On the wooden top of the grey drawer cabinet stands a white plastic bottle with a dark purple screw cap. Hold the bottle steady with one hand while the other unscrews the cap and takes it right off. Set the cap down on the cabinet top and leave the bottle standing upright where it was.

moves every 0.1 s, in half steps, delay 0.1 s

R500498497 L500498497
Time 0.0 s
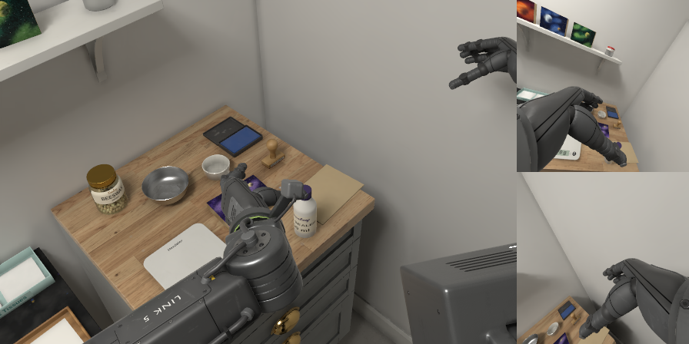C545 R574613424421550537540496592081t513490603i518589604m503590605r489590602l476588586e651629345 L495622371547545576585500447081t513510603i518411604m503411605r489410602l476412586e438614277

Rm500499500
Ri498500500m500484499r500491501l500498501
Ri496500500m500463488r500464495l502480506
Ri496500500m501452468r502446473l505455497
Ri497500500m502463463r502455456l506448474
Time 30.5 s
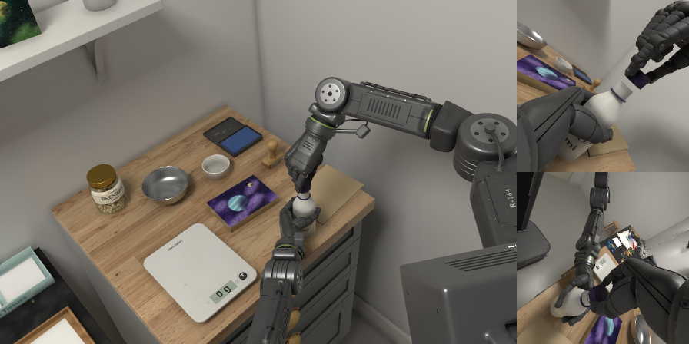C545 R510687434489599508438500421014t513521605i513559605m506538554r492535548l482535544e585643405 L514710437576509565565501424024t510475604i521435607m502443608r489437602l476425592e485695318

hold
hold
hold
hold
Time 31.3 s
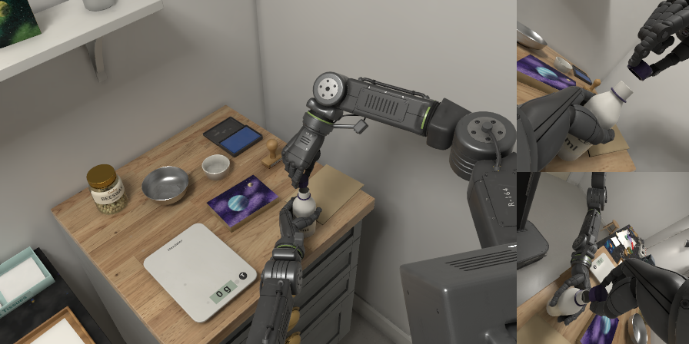C545 R508685435489599508437499422014t513521605i513558605m506537556r492535550l482534545e583642405 L514710437576509565565501424029t512479605i521433607m502441609r489437602l476424591e485695318

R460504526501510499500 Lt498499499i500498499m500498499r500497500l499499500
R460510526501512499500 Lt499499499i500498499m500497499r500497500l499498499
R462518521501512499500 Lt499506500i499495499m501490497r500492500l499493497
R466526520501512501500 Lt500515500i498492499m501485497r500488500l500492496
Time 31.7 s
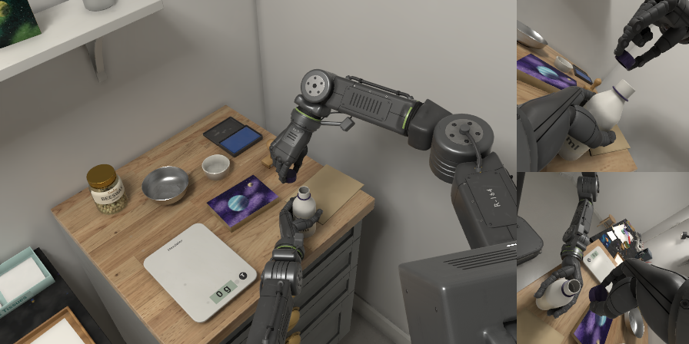C545 R502686440490599509432500426014t513521605i512559605m506536557r492535550l482534546e575643405 L514711437576509565565501424034t512481604i521431606m502439608r489434602l477422591e485695318

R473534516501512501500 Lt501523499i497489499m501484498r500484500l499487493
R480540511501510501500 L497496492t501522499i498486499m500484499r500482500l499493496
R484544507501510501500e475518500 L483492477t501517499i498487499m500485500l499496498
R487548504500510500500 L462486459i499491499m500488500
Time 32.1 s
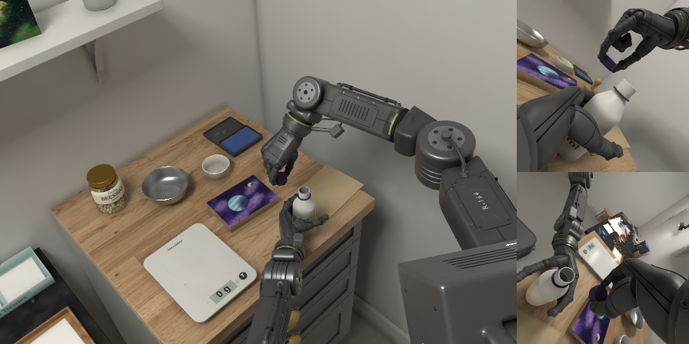C545 R497692443490599509428500431014t513521605i512559605m506536557r492535550l482534546e569646405 L514711437576509565565500424074t512505604i519417605m503420606r489414603l476411585e485695318

R490548501501512499500 L438478435
R493550499501512499500 L421470418e425552417
R496550499503512500500 L418464404499498501500e426550407
R497550500501512501500 L423460396494494506500e437548401
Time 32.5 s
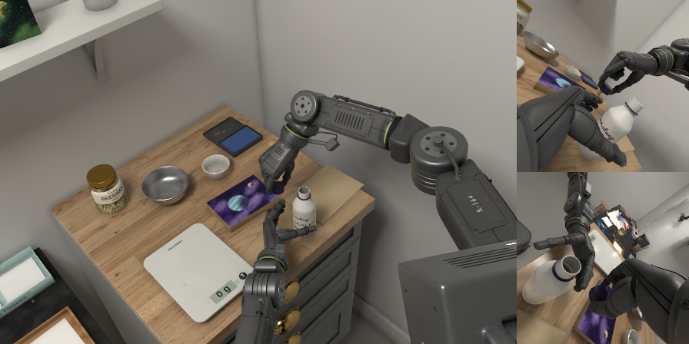C545 R495701444492599510423500436014t513521605i512559605m506536557r492535550l482534546e567649405 L503708427575509565565500424081t512510603i518410604m503410606r489410603l476411585e478704308

R499550499501512501500 L433458389490488510500e461550400
R500550497500510500500 L439456383486484514500
R500550497500510500500 L442454380483480514500
R500550497500512500500 L447456377482480516500
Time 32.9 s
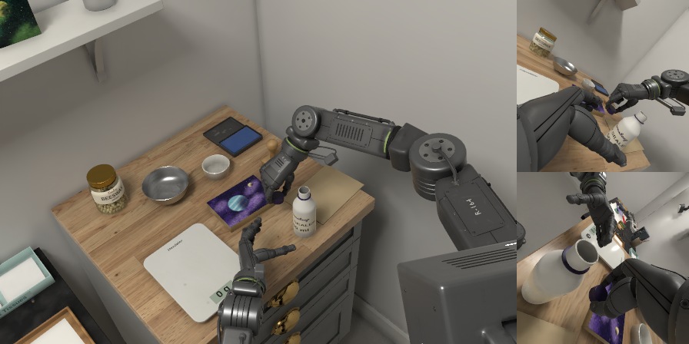C545 R495710445492599511419500441014t513521605i512559605m506536557r492535550l482534546e568653405 L491701408570518569571499429081t512510603i518410604m503410606r489410603l476412585e470713291

R499548496500512500500 L451456379482480516500
R499546496501510501500 L456458377480480517500
R500542497501508501500 L456458377480480517500e463500429
R500538497 L459460380482482516500e459492434
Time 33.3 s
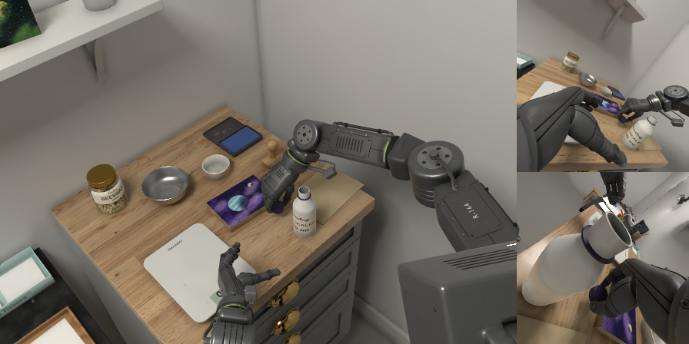C545 R495718445493599511416500446014t513521605i512559605m506536557r492535550l482534546e568657405 L482695388558532575579499439081t512510603i518410604m503410606r489410603l476412585e468717277

R500530497 L467466397484484513500e463490446
R500524497501500499500 L477474421487488510500
R500516497 L486484452
R501512499
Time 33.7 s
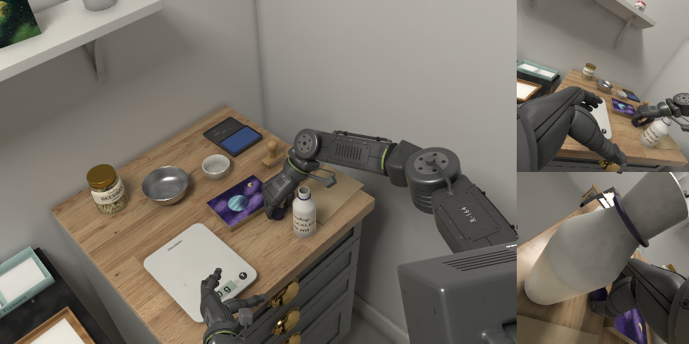C545 R495723445493599511415500447014t513521605i512559605m506536557r492535550l482534546e567660405 L476690372548543576585500447081t512510603i518410604m503410606r489410603l476412585e462716267

L500498492499500501500
hold
hold
hold
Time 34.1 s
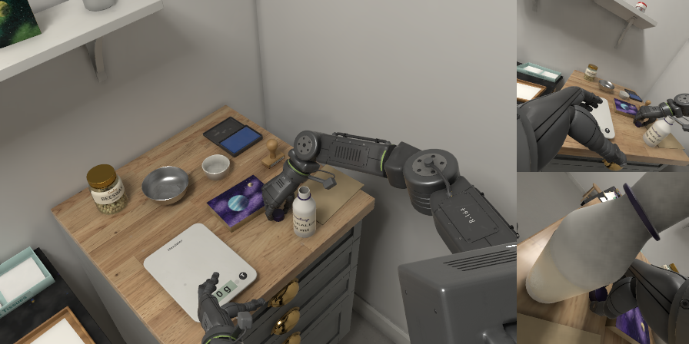C545 R495724445493599512415500447014t513521605i512559605m506536557r492535550l482534546e567661404 L476689370547544576585500447081t512510603i518410604m503410606r489410603l476412585e461716265

hold
Rt500507498i501493499m500501499
Ri501492499r500500499l500500499 L500500500
Rt499508498m500501498 L499500501
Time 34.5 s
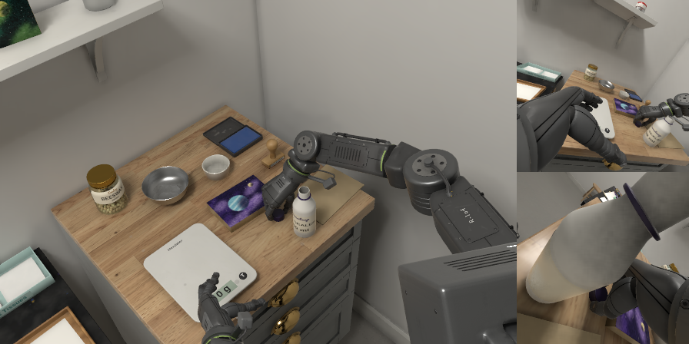C545 R495725445493599512415500447014t513521605i512559605m506537557r492535550l482534546e567661404 L476689370548544576585500447081t512510603i518410604m503410606r489410603l476412585e461716265

Rt500508498r500501498
Ri501492498l500500499 L500500500
Rm500500499
hold
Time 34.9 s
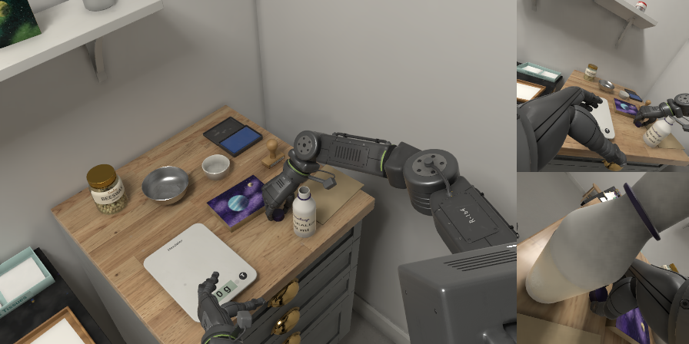C545 R495725445493599512415500447014t512521604i512558605m506538555r492536549l482534544e567661404 L476689371548544576585500447081t512510603i518410604m503410606r489410603l476412585e461716266

hold
R501500496t501506499i501494499
R501498496t500502500i500498500
R501496496t500499500i500501500
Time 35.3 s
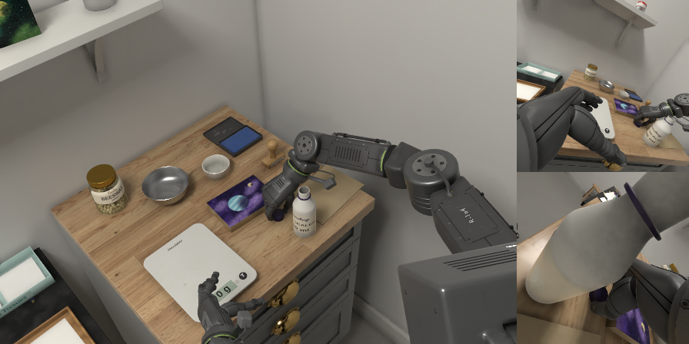C545 R495725445493599512415500447014t512521604i512558605m506537554r492536548l482534544e567661404 L476690371548544576585500447081t512510603i518410604m503410606r489410603l476412585e461716266

R501492496t500499500i500502500
R500476497t500498500i500502500
R499454496t500498500i500502500e503472503
R491422492t500494500i500505500m500500502r500500501l500500501e508458503
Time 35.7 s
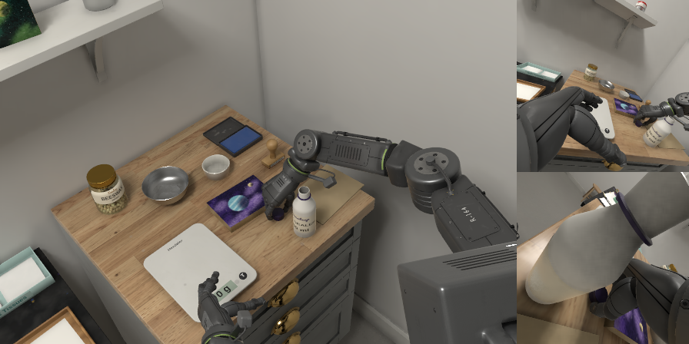C545 R495723445493599512415500447017t512519605i512561605m506537554r492536548l482534544e567660405 L476690371548544576585500447081t512510603i518410604m503410606r489410603l476412585e461716266

R484398484t500492500i500508500m500499504r500500503l500499503e508444503
R473384476m500499506r500498505e499440501
R460382466l500500503e487440499
R449390458m500500504l500500502e476446496
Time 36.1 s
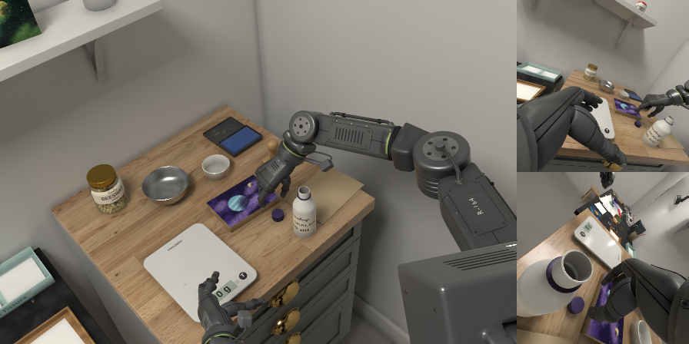C545 R492706443493599512415500447028t512512605i512568605m506536559r492535552l482533547e569652405 L476689371548544576585500447081t512510603i518410604m503410606r489410603l476412585e461716266

R445406456r500500502e472454492
R452430461l500500501e467466493
R462452468r500500502l501499502
R477472480
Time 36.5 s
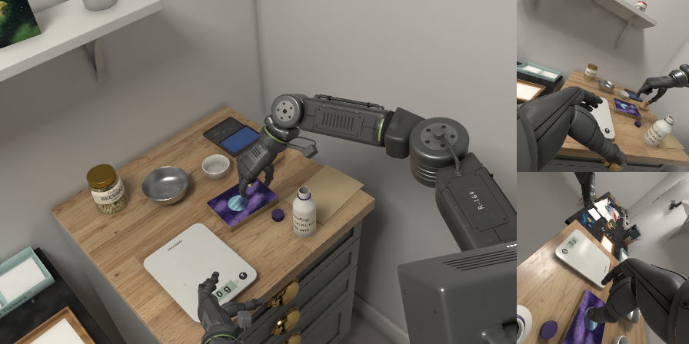C545 R483691436493599512415501447029t512511605i512569605m506537562r492534554l482533549e566643404 L476690371548544576585500447081t512510603i518410604m503410606r489410603l476412585e461716266

R489486489
hold
hold
hold
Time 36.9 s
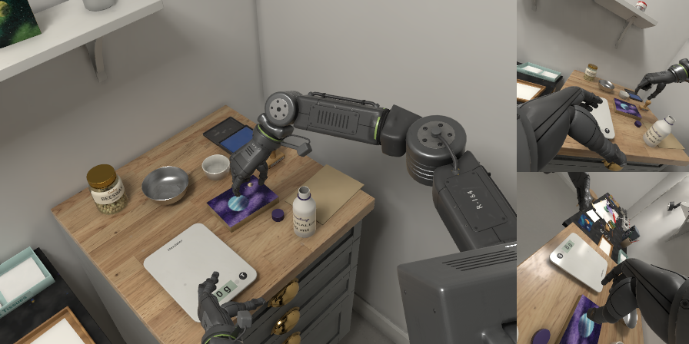C545 R481689434493599512415500447029t512511605i512569605m506537562r492534556l482532550e564641404 L476690371548544576585500447081t512510603i518410604m503410606r489410603l476412585e461716266

hold
hold
R503498497
R504498496
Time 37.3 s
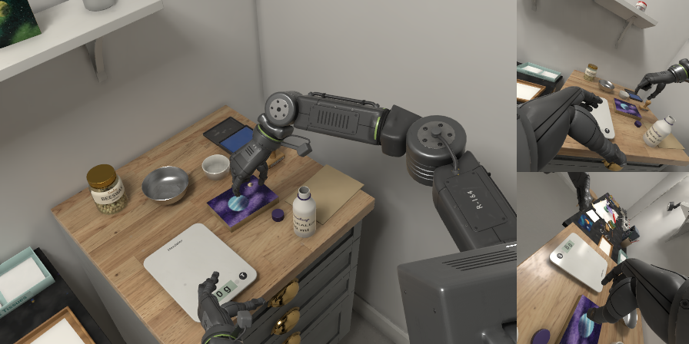C545 R481689434493599512415500447029t512511605i512569605m506537562r492534556l482532550e564641404 L476690371548544576585500447081t512510603i518410604m503410606r489410603l476412585e461716266

hold
hold
hold
hold
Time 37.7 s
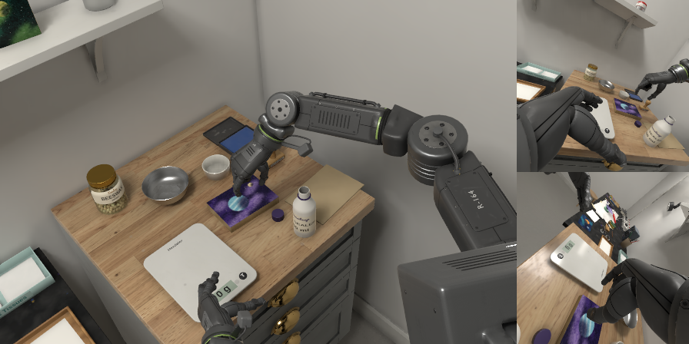C545 R481689434493599512415500447029t512511605i512569605m506537562r492534556l482532550e565641404 L476690371548544576585500447081t512510603i518410604m503410606r489410603l476412585e461716266

hold
hold
hold
hold
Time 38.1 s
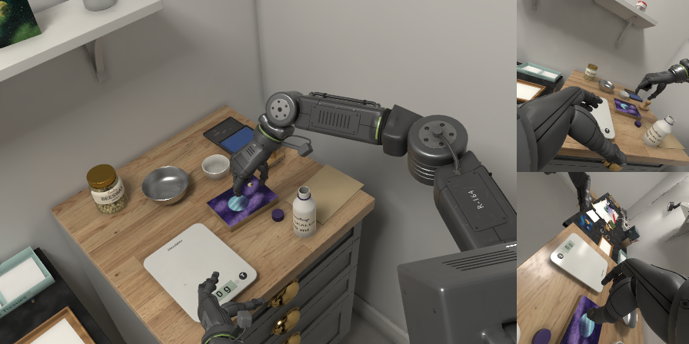C545 R481689434493599512415500447029t512511605i512569605m506537562r492534556l482532550e565641404 L476690371548544576585500447081t512510603i518410604m503410606r489410603l476412585e461716266

hold
hold
hold
hold
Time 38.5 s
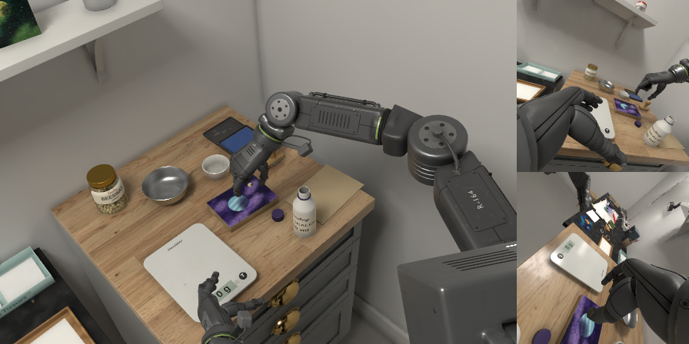C545 R481689434493599512415500447029t512511605i512569605m506537562r492534556l482532550e565641404 L476690371548544576585500447081t512510603i518410604m503410606r489410603l476412585e461716266

hold
hold
hold
hold
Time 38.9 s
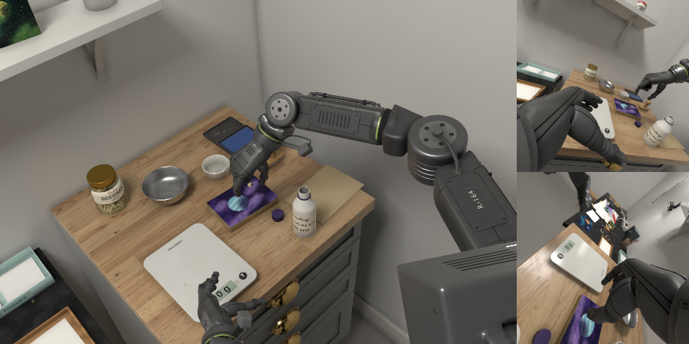C545 R481689434493599512415500447029t512511605i512569605m506537562r492534556l482532550e565641404 L476690371548544576585500447081t512510603i518410604m503410606r489410603l476412585e461716266

done
